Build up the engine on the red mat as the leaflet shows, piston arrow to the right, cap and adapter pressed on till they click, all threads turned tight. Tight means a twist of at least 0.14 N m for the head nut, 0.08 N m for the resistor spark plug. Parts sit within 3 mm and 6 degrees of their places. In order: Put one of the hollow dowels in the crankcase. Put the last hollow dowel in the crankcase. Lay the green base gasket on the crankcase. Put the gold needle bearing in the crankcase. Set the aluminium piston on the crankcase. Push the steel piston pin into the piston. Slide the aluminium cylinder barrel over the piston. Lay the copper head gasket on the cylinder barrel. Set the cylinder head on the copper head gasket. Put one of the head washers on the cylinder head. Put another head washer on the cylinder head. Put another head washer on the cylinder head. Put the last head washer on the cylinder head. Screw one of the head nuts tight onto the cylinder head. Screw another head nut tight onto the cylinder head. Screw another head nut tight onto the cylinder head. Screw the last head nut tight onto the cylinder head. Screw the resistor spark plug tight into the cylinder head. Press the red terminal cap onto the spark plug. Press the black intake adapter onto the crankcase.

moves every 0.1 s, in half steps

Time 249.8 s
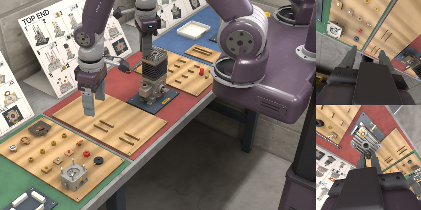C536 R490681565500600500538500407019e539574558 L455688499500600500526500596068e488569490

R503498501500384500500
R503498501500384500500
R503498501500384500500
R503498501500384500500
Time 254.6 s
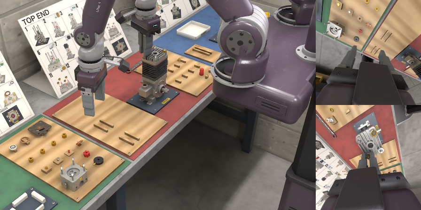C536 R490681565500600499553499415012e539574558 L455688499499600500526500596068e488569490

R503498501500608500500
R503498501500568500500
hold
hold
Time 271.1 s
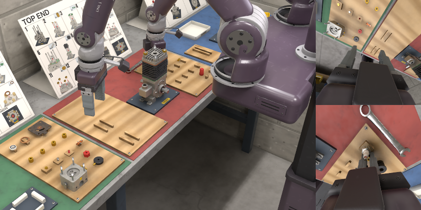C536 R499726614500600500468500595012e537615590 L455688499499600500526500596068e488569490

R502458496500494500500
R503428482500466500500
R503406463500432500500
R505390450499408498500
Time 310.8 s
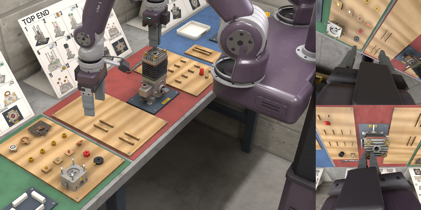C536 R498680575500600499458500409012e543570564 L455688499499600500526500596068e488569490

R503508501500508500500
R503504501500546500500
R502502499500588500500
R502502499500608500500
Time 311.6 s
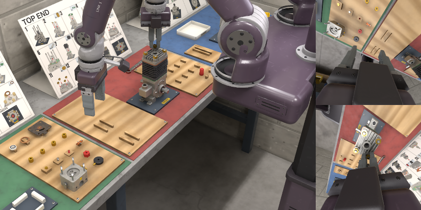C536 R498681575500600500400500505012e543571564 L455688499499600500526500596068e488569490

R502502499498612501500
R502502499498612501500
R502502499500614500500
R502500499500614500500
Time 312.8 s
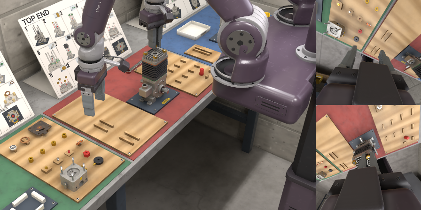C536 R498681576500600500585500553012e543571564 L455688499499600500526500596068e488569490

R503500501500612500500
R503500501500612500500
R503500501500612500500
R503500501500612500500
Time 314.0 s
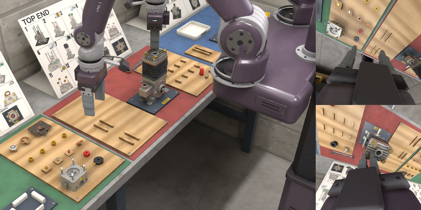C536 R498681575500600500494500400012e543571564 L455688499499600500526500596068e488569490

hold
R502498499500498500510
R502498499500500500507
hold
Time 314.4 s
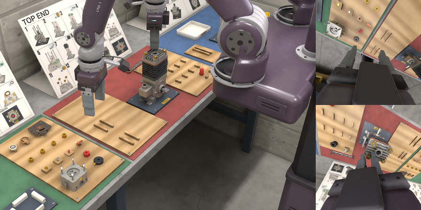C536 R498681575501600500494500400019e543571564 L455688499499600500526500596068e488569490

hold
R504500502498490501500
R504500502498450501500
R503498501500408500500
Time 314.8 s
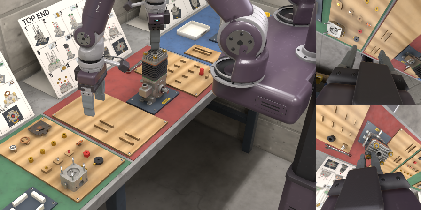C536 R498681576500600499520499402019e543571564 L455688499499600500526500596068e488569490

R502498499500388500500
R503498501500386500500
R503498501501384502500
R503498501500384500500
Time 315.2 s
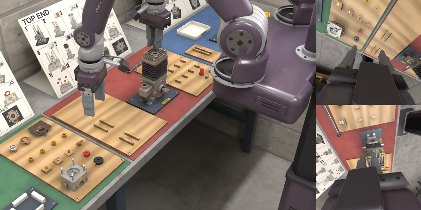C536 R498681575500600500588500452019e543571564 L455688499500600500526500596068e488569490

R504498500500384500500
R504498500500384500500
R503498501500384500500
R503498501500384500500
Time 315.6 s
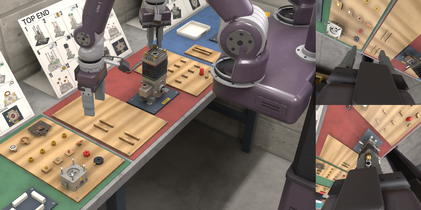C536 R498681575500600500593500536019e543571564 L455688499500600500526500596068e488569490

R503498501500386500500
R503500501500386500500
R503500501500384500500
R503498501500384500500
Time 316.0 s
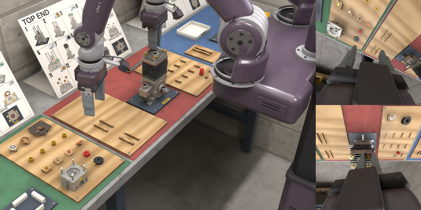C536 R498681576500600500533500595019e543571564 L455688499500600500526500596068e488569490

R503498501500384500500
R503498501500384500500
R504498500500384500500
R503498498500384500500
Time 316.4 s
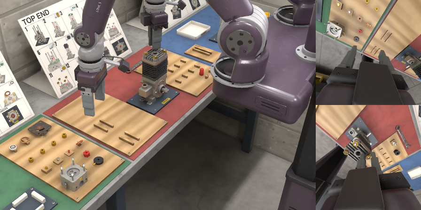C536 R498681575500600499449501586019e543571564 L455688499500600500526500596068e488569490

R502498499500384500500
R503498501501384502500
R503498501501384502500
R503498501500386500500
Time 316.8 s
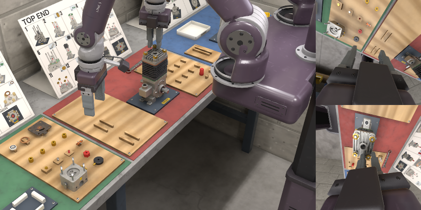C536 R498681575500600500401500516019e543571564 L455688499500600500526500596068e488569490

R503498501500386500500
R503498501501392502481
R503498501501432502500
R502498499500476500500
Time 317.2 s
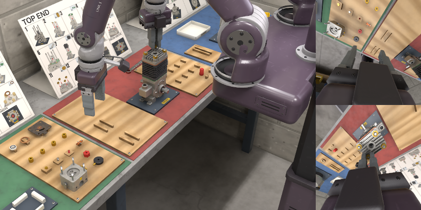C536 R498681575500600500411500455012e543571564 L455688499499600500526500596068e488569490

hold
R502498499500508500500
R502498499500550500500
R502498499500592500500
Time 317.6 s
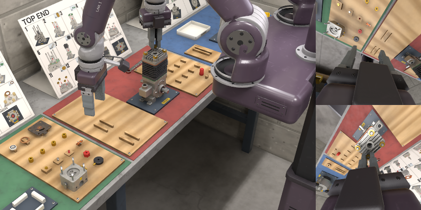C536 R498681575501600500402501478012e543571564 L455688499499600500526500596068e488569490

R502498499500612500500
R502498499500616500500
R502498499500618500500
R502498499500618500500
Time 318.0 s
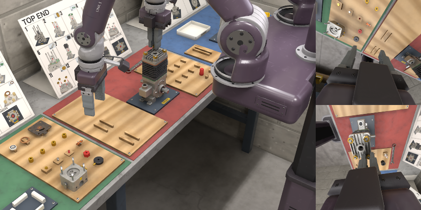C536 R498681575501600500420501561012e543571564 L455688499499600500526500596068e488569490

R502498499500616500500
R502498499500616500500
R502498499498616501500
R502498499498616501500
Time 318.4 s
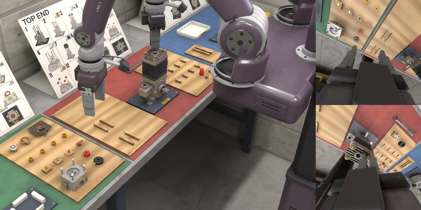C536 R498681575500600500495500600012e543571564 L455688499499600500526500596068e488569490

R502498499500616500500
R502498499500616500500
R502500499500616500500
R502500499499616503500
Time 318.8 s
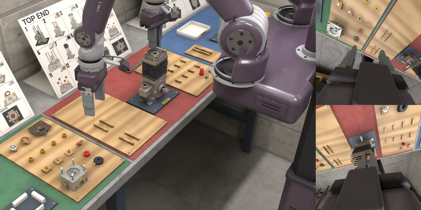C536 R498681575501600500574499568012e542571564 L455688499499600500526500596068e488569490

R502498499499616503500
R502498499500616500500
R502498499500616500500
R502498499498616501500
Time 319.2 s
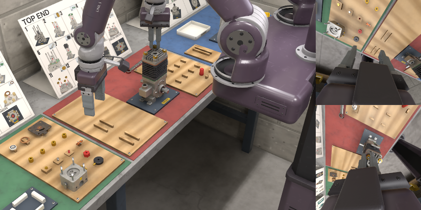C536 R498681575501600500599499487012e543571564 L455688499499600500526500596068e488569490

R502498499499616503500
R502498499501616502500
R502498499500616500500
R502498499500616500500
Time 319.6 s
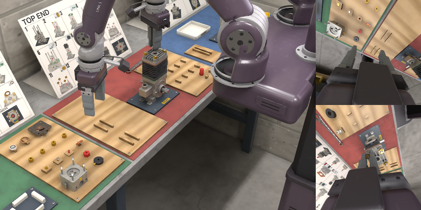C536 R498681575501600500553499415012e543571564 L455688499499600500526500596068e488569490

R502498499500616500500
R502498499500608500500
R502498499501568502500
R502498499501526502500
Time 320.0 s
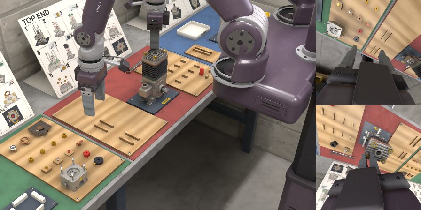C536 R498681575500600500493500400012e543571564 L455688499499600500526500596068e488569490

hold
hold
R502498499500498500510
R502498499500498500507
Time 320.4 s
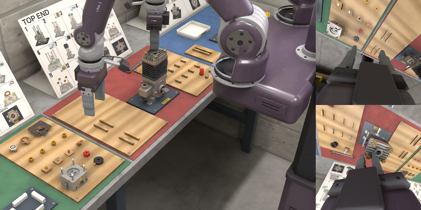C536 R498681575500600500493500400022e543571564 L455688499499600500526500596068e488569490

R503500501500492500500
R503500501500452500500
R503498501500408500500
R503498501498388501500
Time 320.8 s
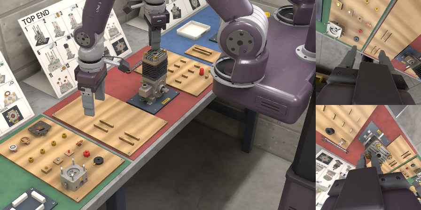C536 R498681575501600500538500408019e542571564 L455688499500600500526500596068e488569490

R504498500498384501500
R504498500500384500500
R503498501500384500500
R503498501500384500500
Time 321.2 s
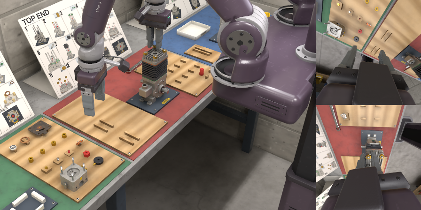C536 R498681575500600500595499470019e542571564 L455688499499600500526500596068e488569490

R503498501500384500500
R503498501500384500500
R503498501500384500500
R503498501500384500500
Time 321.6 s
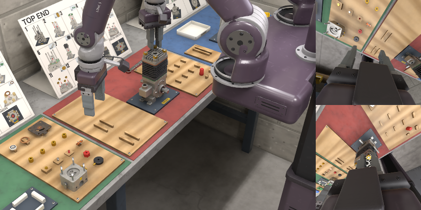C536 R498681575500600500584500554019e543571564 L455688499500600500526500596068e488569490

R503500501500384500500
R503500501500386500500
R503498501500386500500
R504498500500384500500
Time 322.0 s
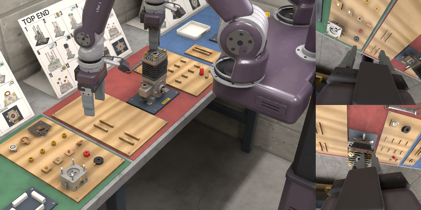C536 R498681575500600500513500599019e543571564 L455688499500600500526500596068e488569490

R504498500500384500500
R503498501500384500500
R503498501500384500500
R503498501500384500500
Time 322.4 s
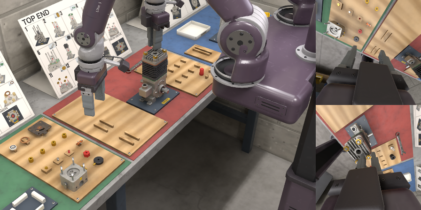C536 R498681575501600500432501574019e543571564 L455688499499600500526500596068e488569490

R503498501500384500500
R503498501500384500500
R502498499501384502500
R502498499501386502500
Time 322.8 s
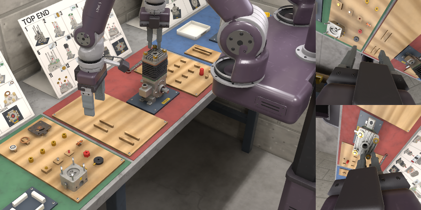C536 R498681575500600500400500495019e542571564 L455688499500600500526500596068e488569490

R504498500500394500481
R504498500500432500500
hold
hold
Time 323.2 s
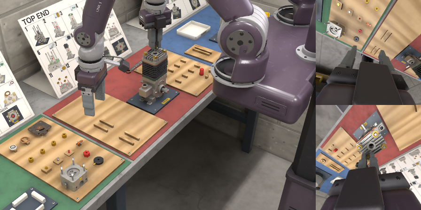C536 R498681575500600500410500456012e543571564 L455688499499600500526500596068e488569490

R501498502500508500500
R501498502500548500500
R501500502500592500500
R501500502500612500500
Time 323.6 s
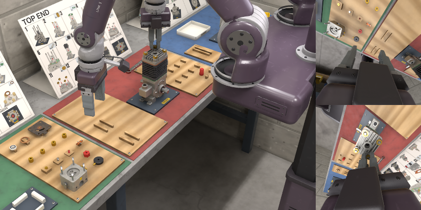C536 R498681575501600500400501501012e542571564 L455688499499600500526500596068e488569490

R501500502501616502500
R503500501501616502500
R503500501500616500500
R503500501498616501500
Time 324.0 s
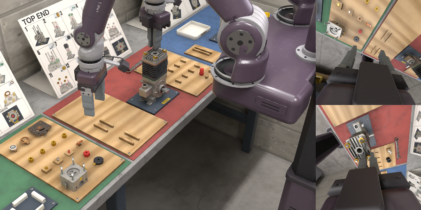C536 R498681575501600500436500577012e542571564 L455688499500600500526500596068e488569490

R503498501498616501500
R503498501500616500500
R503498501500616500500
R503498501500616500500
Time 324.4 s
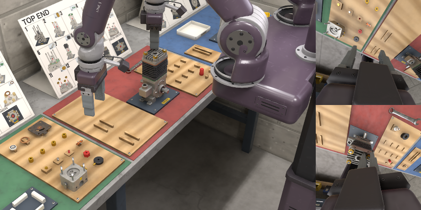C536 R498681576500600500519500598012e543571564 L455688499500600500526500596068e488569490

R504498500500616500500
R504498500500614500500
R503500498500614500500
R503500498500616500500
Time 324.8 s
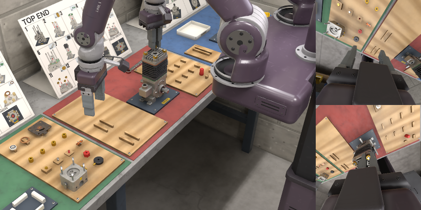C536 R498681576501600500587499549012e542571564 L455688499499600500526500596068e488569490

R503500498500616500500
R502500499500616500500
R502500499500616500500
R502500499501616502500
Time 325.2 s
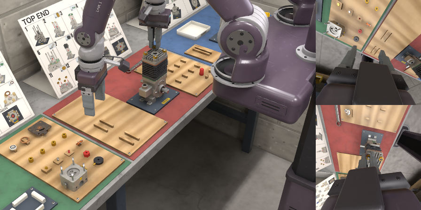C536 R498681576501600500594499465012e542571564 L455688499499600500526500596068e488569490

R502500499501616502500
R502500499499616503500
R502500499499616503500
R502498499500616500500
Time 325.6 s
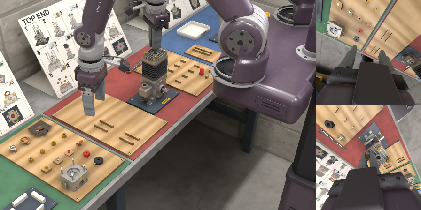C536 R498681576500600500533500406012e543571564 L455688499499600500526500596068e488569490

R502498499500608500500
R500498500500566500500
R500498500500524500500
hold
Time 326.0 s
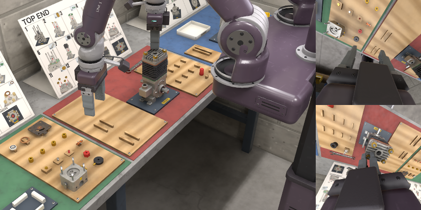C536 R498681575501600500492500400012e542571564 L455688499499600500526500596068e488569490

hold
R500498500501498502510
R500498500501498502507
R502500499500492500500
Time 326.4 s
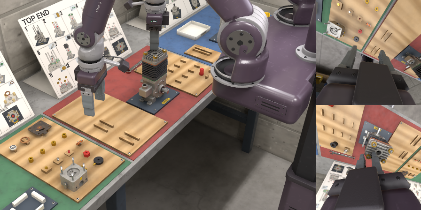C536 R498681575501600500494500400019e542571564 L455688499500600500526500596068e488569490

R504498500500452500500
R504498500498408501500
R503498501498388501500
R503498501500384500500
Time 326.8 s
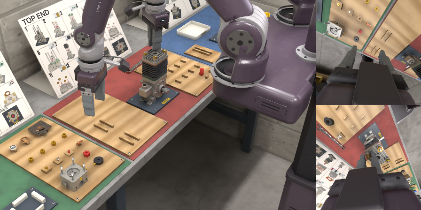C536 R498681575500600500557499418019e542571564 L455688499499600500526500596068e488569490

R503498501500384500500
R503498501500384500500
R503498501500384500500
R503498501500384500500
